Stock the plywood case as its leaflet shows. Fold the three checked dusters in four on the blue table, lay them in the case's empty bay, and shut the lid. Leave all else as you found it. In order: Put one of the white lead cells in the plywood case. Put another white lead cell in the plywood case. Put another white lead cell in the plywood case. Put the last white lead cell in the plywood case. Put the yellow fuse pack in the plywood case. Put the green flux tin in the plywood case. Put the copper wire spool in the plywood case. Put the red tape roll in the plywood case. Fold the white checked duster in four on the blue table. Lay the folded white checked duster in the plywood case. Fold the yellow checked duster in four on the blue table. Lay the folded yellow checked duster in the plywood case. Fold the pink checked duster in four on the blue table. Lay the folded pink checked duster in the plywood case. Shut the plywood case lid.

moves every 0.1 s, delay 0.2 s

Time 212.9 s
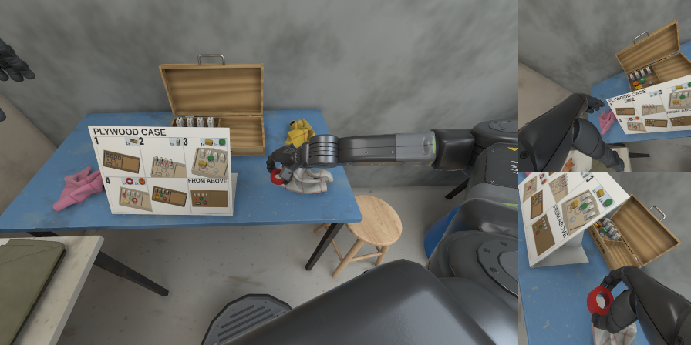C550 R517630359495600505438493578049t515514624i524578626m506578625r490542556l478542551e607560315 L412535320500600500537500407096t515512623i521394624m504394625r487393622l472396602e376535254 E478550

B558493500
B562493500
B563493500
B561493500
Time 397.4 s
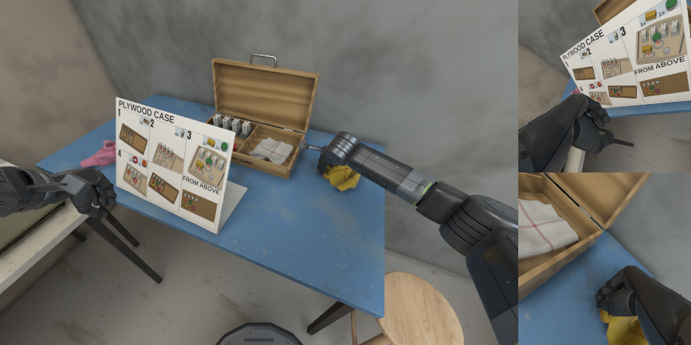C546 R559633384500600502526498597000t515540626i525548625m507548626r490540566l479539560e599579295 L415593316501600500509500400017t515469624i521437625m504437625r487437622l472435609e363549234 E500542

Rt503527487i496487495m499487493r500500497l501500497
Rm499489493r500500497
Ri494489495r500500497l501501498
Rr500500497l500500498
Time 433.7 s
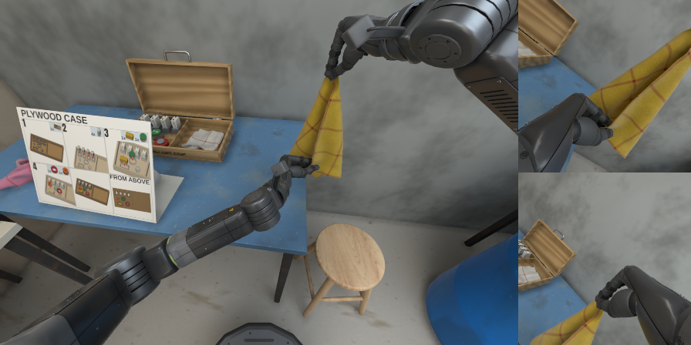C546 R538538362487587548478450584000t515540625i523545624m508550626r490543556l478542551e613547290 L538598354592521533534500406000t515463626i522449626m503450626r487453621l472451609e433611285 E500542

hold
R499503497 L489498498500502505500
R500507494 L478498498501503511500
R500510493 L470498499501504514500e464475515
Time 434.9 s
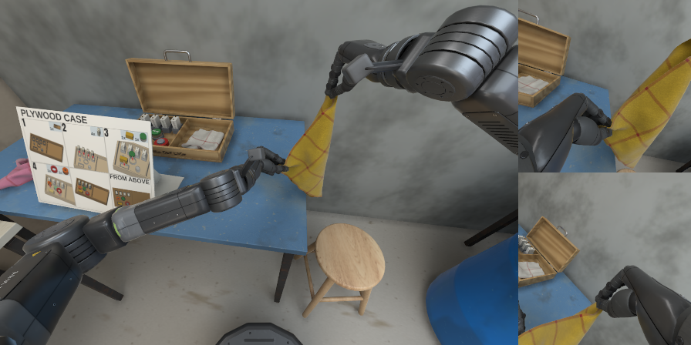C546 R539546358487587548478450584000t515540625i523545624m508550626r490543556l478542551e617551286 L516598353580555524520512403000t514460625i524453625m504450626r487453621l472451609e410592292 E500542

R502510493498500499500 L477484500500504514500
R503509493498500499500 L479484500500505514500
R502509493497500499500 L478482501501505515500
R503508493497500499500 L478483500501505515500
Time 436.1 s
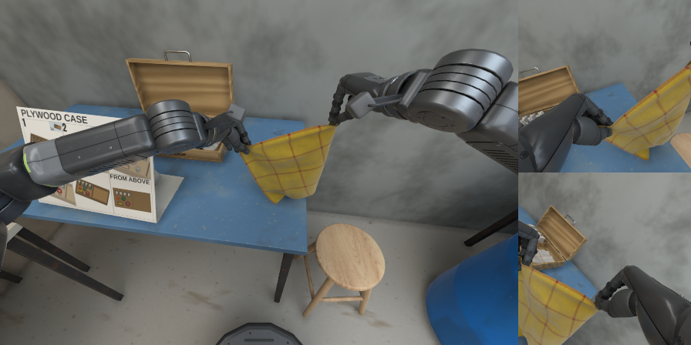C546 R543558351489591541477458588000t515540625i523545624m508550626r490543556l478542551e621554281 L491581354541590515493519402000t514460625i524453625m504450626r487453621l472451609e395557296 E500542

R502506494 L493480502501504514500
R502506494 L492480501501504514500
R502506495 L492480501501504515500
R502506495 L492480502501504515500
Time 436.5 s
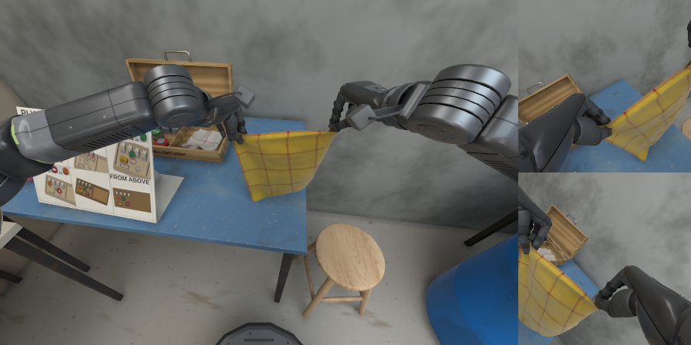C546 R543561349489591541477458588000t516540625i523546624m508550626r490543556l478542551e622556279 L488574355523596513483517403000t514460625i524453625m504450626r487453621l472451609e398548299 E500542

R503505495 L492482503501504514500
R503503496 L493488502501502509500
R503501498 Li495511495
L496499500500500501500
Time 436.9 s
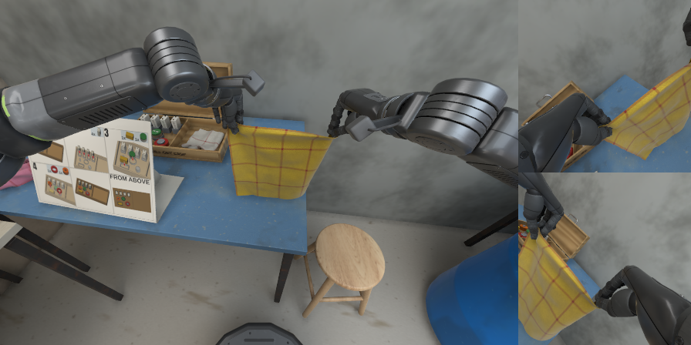C546 R543564348488590541477457587000t518542625i524548625m508550626r490543556l478542551e623557277 L486567356506599513474514404000t514460625i525452625m504450626r487453621l472451609e402540301 E500542

hold
hold
hold
Li499514494
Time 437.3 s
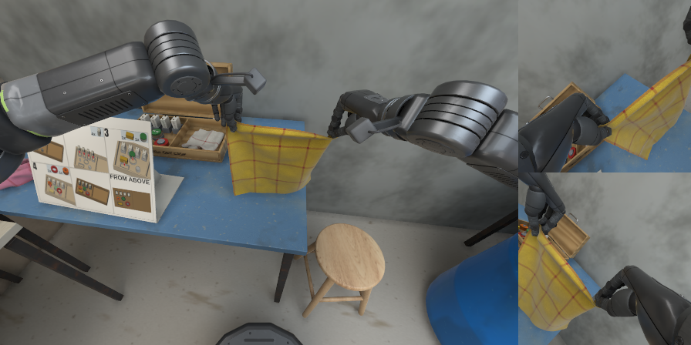C546 R543564347488590541477457587000t518542625i525548625m508549626r490543556l478542551e623557277 L486566356504599513473514405000t514459625i521450626m504450626r487453621l472451609e403539301 E500542

hold
hold
Lt502478491
Li494512495
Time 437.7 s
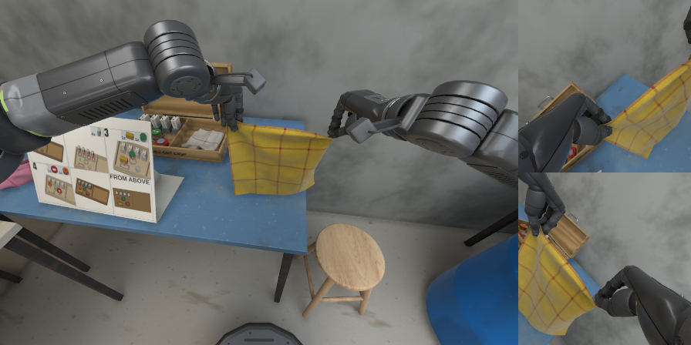C546 R543564347489590541477457588000t518542625i525548625m508549626r490543556l478542551e623557277 L486566356504599513473514405000t515458625i526451625m504450626r487453621l472451609e403539301 E500542

hold
hold
hold
hold
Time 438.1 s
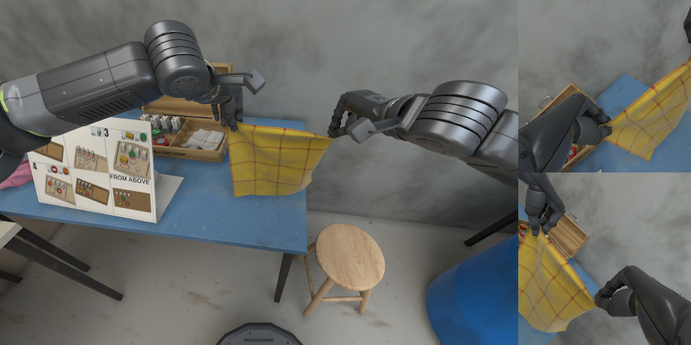C546 R543564347489590541477457588000t518542625i525548625m508549626r490543556l478542551e624557277 L486566356504599513473514405000t515458625i525450626m504450626r487453621l472451609e403539301 E500542

hold
hold
hold
hold
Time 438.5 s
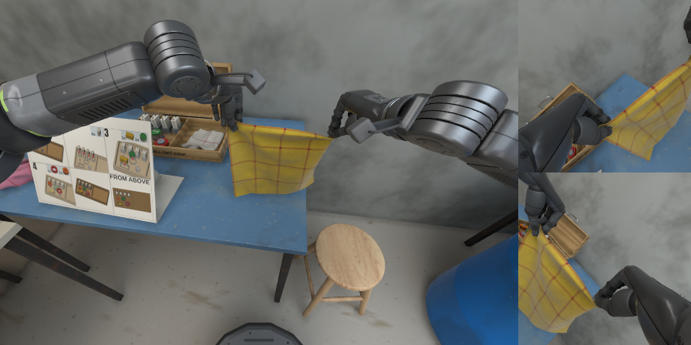C546 R543564347489590541477457588000t518542625i525548625m508549626r490543556l478542551e624557277 L486566356504599513473514405000t515458625i524450626m504450626r487453621l472451609e403539301 E500542

hold
hold
hold
hold
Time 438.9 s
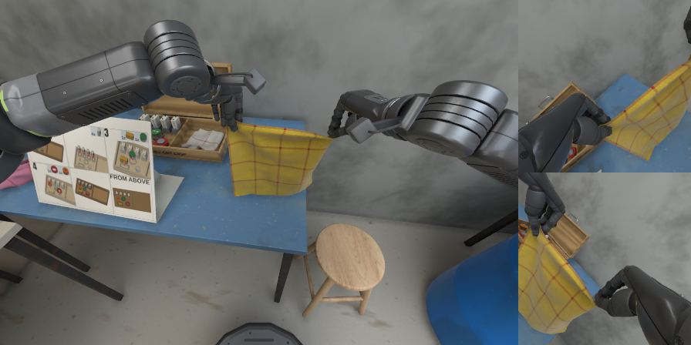C546 R543564347489590541477457588000t518542625i525548625m508549626r490543556l478542551e624557277 L486566356504599513473514405000t515458625i524450626m504450626r487453621l472451609e403539301 E500542

hold
hold
hold
hold
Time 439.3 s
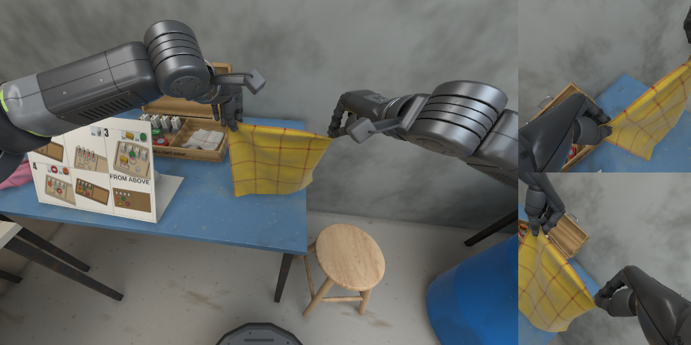C546 R543564347489590541477457588000t518542625i525548625m508549626r490543556l478542551e624557277 L486566356504599513473514405000t515458625i524450626m504450626r487453621l472451609e403539301 E500542

hold
hold
hold
R502501499495502502500 L497502499
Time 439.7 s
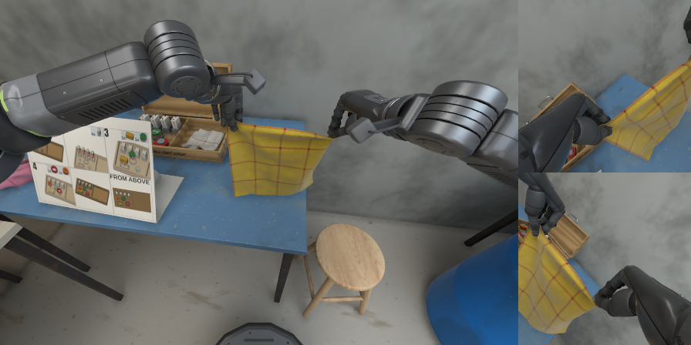C546 R543564347489590541477457588000t518542625i525548625m508549626r490543556l478542551e624557277 L486566356504599513473514405000t515458625i524450626m504450626r487453621l472451609e403539301 E500542

R502503498490504506500 L497504498499500500500
R501504498487505508500 L498506497498500501500
R501504498487506508500 L498505497498501501500
R501503498487506508500e499496503 L499505497498501501500
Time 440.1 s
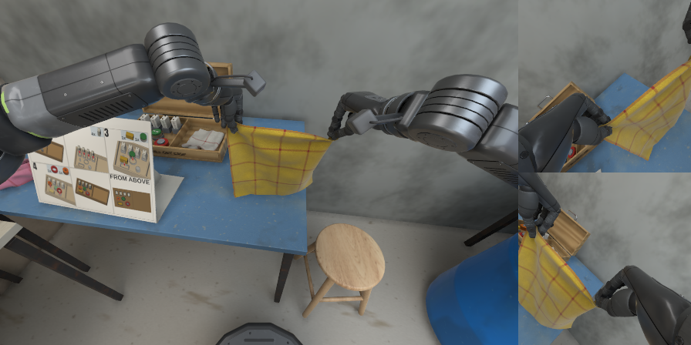C546 R543566347485593534482464591000t518542625i525548625m508549626r490543556l478542551e623557277 L486567355504599512473513405000t515458625i524450626m504450626r487453621l472451609e403539301 E500542

R500503497488505509500 L498505497498501500500e498500499
R500504497487505509500 L499505496498500500500
R500504497487505508500 L499505496498500500500
R500504498487505508500 L500505496
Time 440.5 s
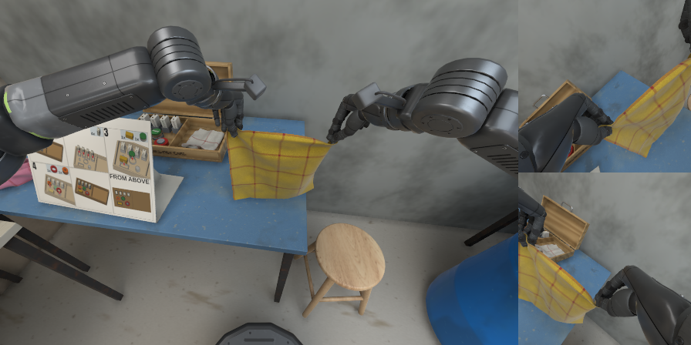C547 R543567346475595519492478597000t518542625i525548625m508549626r490543556l478542551e623556278 L486570354502600509471509405000t515458625i524450626m504450626r487453621l472451609e403539301 E500542

R500504497488505509500 L499506495498501501500
R499505495488505509500 L499505494498501501500
R499505493487506509500 L499505492498502501500
R499505492487505508500 L498505491498501500500
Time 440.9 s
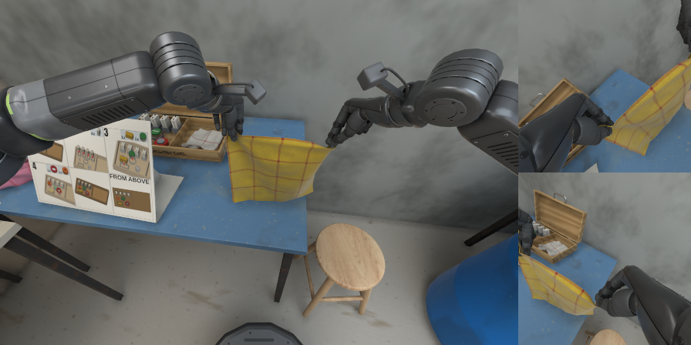C547 R543570344465593505501495600000t517542625i525548625m508549626r490543556l478542551e622557279 L486572352502600506471506405000t515458625i524450626m504450626r487453621l472451609e403540301 E500542

R499505491487505508500 L498505490497501500500
R499506490488505509500 L498505489497501501500
R499506490488505509500 L499505489497502501500
R500506490488505509500 L498505488497502501500
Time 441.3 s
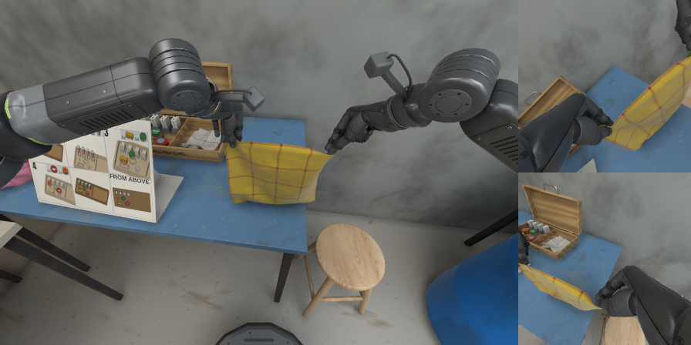C547 R542572341454588491508513599000t517542625i525548625m508549626r490543556l478542551e622558279 L485574349501600503469503405000t515458625i524450626m504450626r487453621l472451609e402541300 E500542

R499506490487505508500 L498505489497502501500
R499506489487505508500 L498505488497501501500
R499506489488505508500 L498506488497501501500
R499507487489505508500 L497506487497501501500
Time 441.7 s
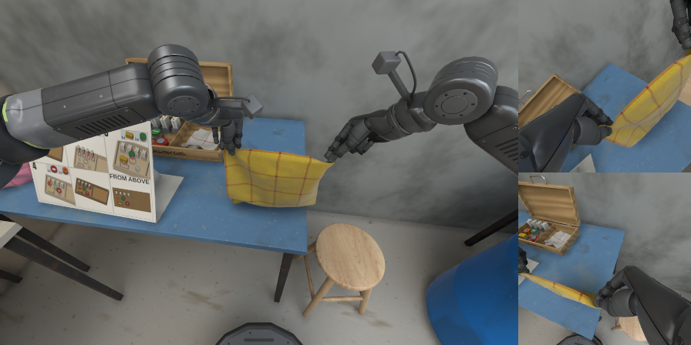C547 R541575337443580481512531594000t517542625i525548625m508549626r490543556l478542551e623559277 L485577345499600499467499406000t515458625i524450626m504450626r487453621l472451609e401541300 E500542

R498507485491504507500 L497506485
R497507482494502504500 L497506482499501500500
R497507481 L497507481
R496508479 L496508480e493500495
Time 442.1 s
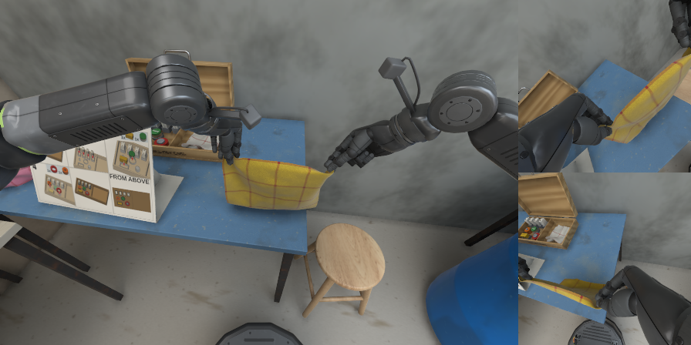C547 R541578331434570474513545588000t517542625i525548625m508549626r490543556l478542551e625561274 L484580340498600496466495406000t515458625i524450626m504450626r487453621l472451609e400542299 E500542

R497509479 L496510480
R497511480 L497511480
R497513482 L497513481
R497515485 L497515484
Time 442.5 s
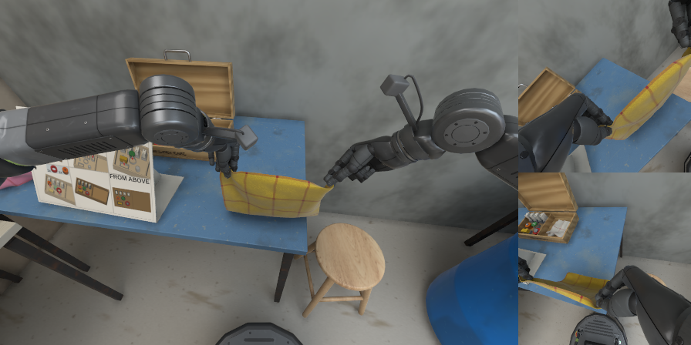C547 R540581324433570473513546588000t517542625i525548625m508549626r490543556l478542551e628562269 L483583332498600496465495406000t515458625i524450626m504450626r487453621l472451609e397543298 E500542

R498517486 L497517486
R498519488 L498519488
R498520488 L498520489
R498520490e504500490 L498520491
